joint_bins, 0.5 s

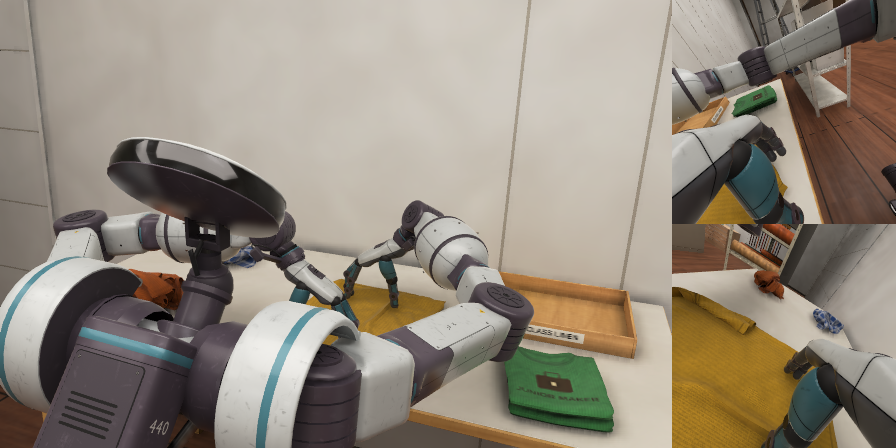R joints 120 23 -73 64 107 -76 -50, 899 -5 830, -3 0 -100, 3 100 0, 110, tips 22 -5 154, 30 126 155, 6 126 155. L joints 126 46 -80 128 102 -60 6, 525 -21 879, -19 -4 -98, -20 98 0, 83, tips 21 -6 153, 30 -109 154, 6 -110 154. Torso joints 234. Base. Camera -501 -500 1487, 88 38 -30, 40 -91 3

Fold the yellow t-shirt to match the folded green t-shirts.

136 127 128 124 132 123 129 245 128 124 128 128 128 128 128 128 128 132 118 129 122 125 126 132 96 128 116 128 128 142 128 128 142 128 127 128 128 128
